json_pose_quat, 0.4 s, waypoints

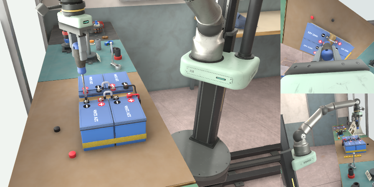R 665 -172 1044, 0 0 -100, -16 -99 0, 31. Camera 1133 392 1312, -70 -51 -50, -58 81 -1
{"arm": {"position": [0.665, -0.172, 1.044], "rotation": [0.001, -0.997, 0.079, -0.001], "gripper": 0.031}}

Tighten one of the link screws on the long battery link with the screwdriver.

{"arm": {"position": [0.665, -0.172, 1.040], "rotation": [-0.001, -0.849, 0.529, 0.000], "gripper": 0.001}}
